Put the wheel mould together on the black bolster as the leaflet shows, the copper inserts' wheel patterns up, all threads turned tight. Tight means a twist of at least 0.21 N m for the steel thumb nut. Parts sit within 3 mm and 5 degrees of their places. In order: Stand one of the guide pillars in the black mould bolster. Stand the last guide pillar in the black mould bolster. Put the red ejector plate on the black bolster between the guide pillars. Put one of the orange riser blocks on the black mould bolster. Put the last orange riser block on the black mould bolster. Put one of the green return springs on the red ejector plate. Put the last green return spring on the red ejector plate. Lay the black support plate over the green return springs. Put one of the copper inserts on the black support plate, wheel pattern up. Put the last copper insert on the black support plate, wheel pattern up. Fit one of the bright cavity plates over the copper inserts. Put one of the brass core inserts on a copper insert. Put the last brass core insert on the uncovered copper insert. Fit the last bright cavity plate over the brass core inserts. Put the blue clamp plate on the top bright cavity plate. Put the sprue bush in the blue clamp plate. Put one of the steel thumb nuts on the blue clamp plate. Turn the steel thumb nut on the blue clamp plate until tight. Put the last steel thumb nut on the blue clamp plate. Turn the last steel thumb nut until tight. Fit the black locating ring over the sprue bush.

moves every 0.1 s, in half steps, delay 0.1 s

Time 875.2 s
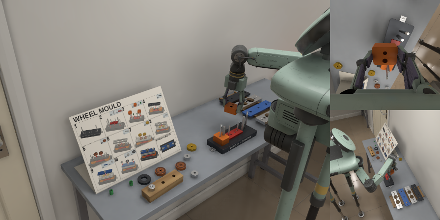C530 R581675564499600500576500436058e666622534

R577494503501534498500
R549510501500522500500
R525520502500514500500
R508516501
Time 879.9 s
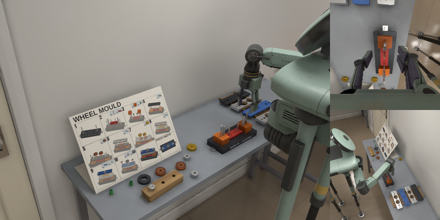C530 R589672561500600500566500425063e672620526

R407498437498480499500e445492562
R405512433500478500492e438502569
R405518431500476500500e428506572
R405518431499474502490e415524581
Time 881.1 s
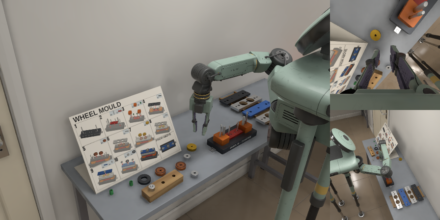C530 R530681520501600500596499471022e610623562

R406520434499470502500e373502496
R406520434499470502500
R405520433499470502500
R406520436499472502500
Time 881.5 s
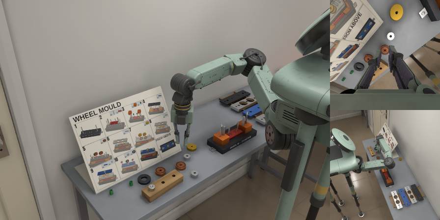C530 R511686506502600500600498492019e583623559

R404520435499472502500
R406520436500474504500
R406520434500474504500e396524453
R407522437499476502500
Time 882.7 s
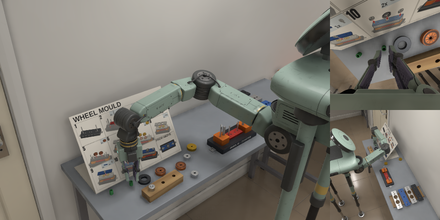C530 R467702475501600500595499533019e536636534

R499500502
hold
R499502502502500501507
R498510504
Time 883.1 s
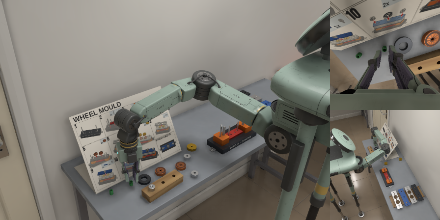C530 R467703476500600500594500533019e536636534

R496520505
R497526503
R499526502
R500522500
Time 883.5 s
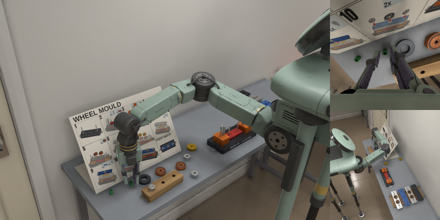C530 R466707476500600500594500533026e535638534

R500518500
R500510500
hold
hold
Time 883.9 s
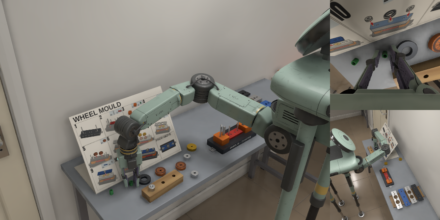C530 R467710476500600500594500533026e535639534

R500500500500500500481
hold
hold
hold
hold
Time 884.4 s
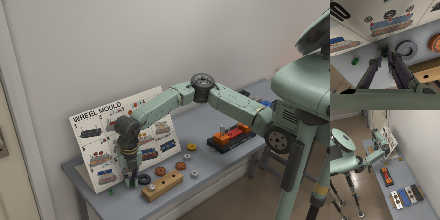C530 R467710476500600500594500533013e535639534

hold
hold
hold
R507480503500504500500
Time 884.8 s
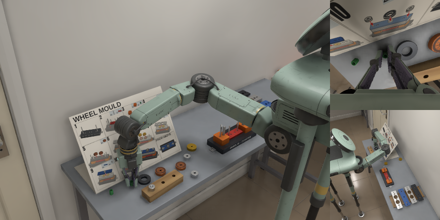C530 R467710476500600500594500533012e535639534

R517460512500508500500
R540448528500512500500
R565450545498518499500
R582456559498522499500
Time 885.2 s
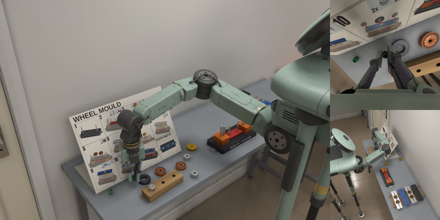C530 R470703479500600500596500528012e539635537

R590464564499524497500e586474563
R592470565501526498500e590478558
R594472566501528498500
R594472566501528498500
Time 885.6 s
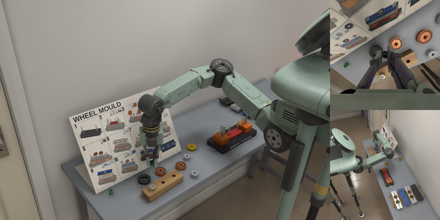C530 R488695491499600500599501511012e557629550

R595472567499530497500
R594474564499530497500
R594474566499532497500e617486526
R594474566501532498500e620490519
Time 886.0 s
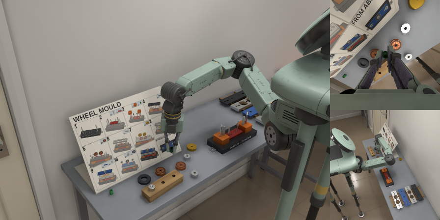C530 R510689506499600500599501488012e587623560

R592474565501532498500e622492511
R592474565499532497500
R594474566499532497500
R594474566501532498500
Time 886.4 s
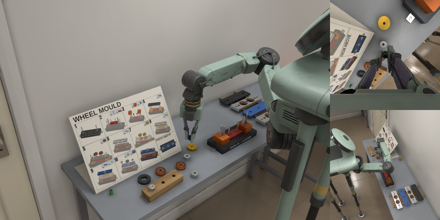C530 R529683520499600500594501465012e614622561

R593474563501530498500e623506476
R595474567499530497500e622514469
R595474569499530497500e619514461
R595474567501530498500e608516455
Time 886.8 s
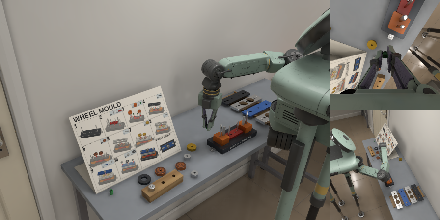C530 R546678531499600500585501448012e633623557

R595472567501528498500
R594476566501526498500
R594482566501524498500
R594494566501524498500
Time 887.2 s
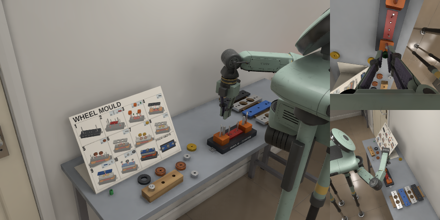C530 R568673546499600500572500431012e660628543

R586510563501520498500e568514442
R558540542501514498500e546502454
R526564520e525508476
R505566504500502500500
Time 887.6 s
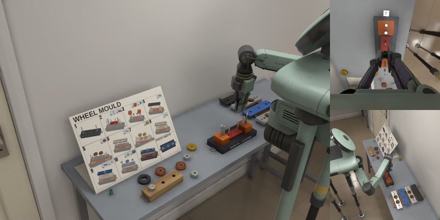C530 R583677556500600500563500422012e670630534

R500548500
R500524500
R500508500
hold
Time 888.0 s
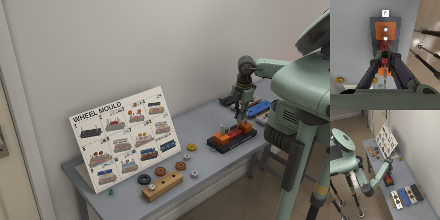C530 R583686557500600500563500422012e671633535

hold
hold
R500502500
R499506502
R499510502
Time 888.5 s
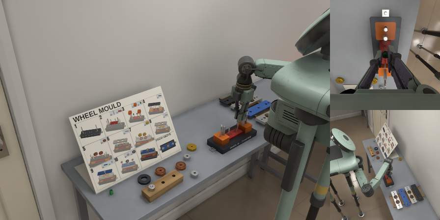C530 R583686557500600500563500422012e671633535

R500510500
R500508500
R502508501
hold
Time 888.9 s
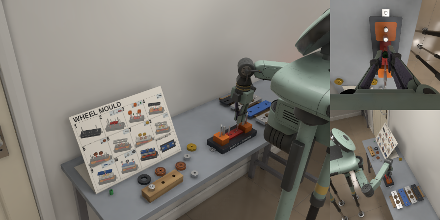C530 R583688557500600500563500422012e671634535

R500502500
hold
hold
R500512500
R500524500
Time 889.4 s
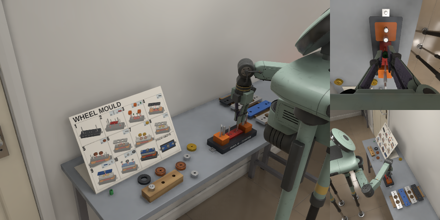C530 R583689557500600500563500422012e671634535

R500532500
R500532500
R500530500
R500528500
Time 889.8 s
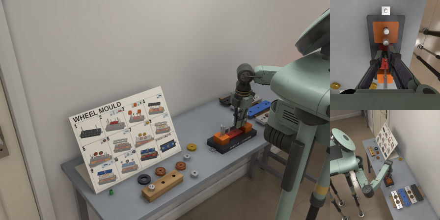C530 R583695557500600500563500422012e671637535

R500524500
R500520500
R500512500
R500510500
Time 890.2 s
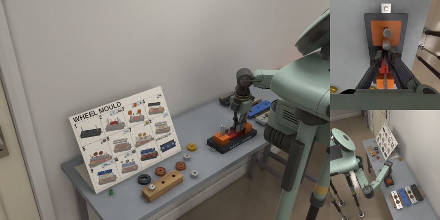C530 R583700557500600500563500422012e671639536

R500506500
hold
hold
R500502500500500500510
hold
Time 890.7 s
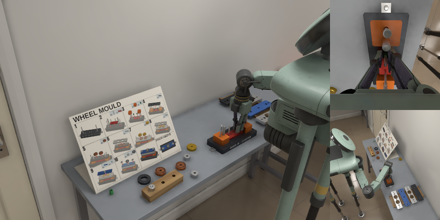C530 R583701557500600500563500422012e671639536

hold
hold
hold
hold
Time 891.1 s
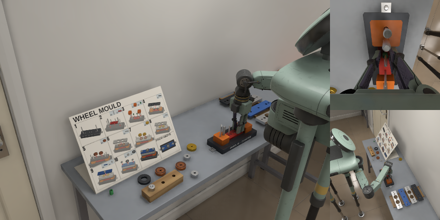C530 R583701557500600500563500422022e671639536

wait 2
R500476500
R500450500
R500420500e496468494
R496402498e491460496
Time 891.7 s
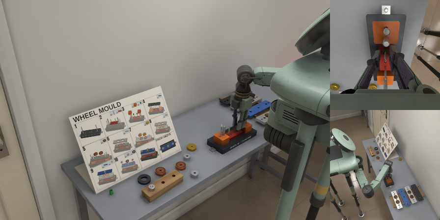C530 R583691557500600500563500422022e671635535

R481402488500496500500e479452504
R462416473500494500500e464454517
R433450454498490499500e446456536
R413484439498486499500e431462549
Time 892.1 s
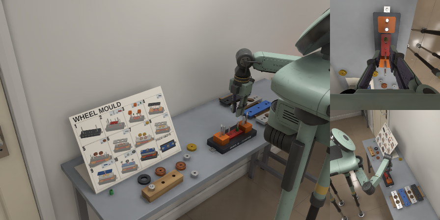C530 R576675552500600500565500424022e664626538

R403504432500484500500e416466555
R403512432499484502500
R402516430499482502500e397492563
R403518432499482502500e387510565
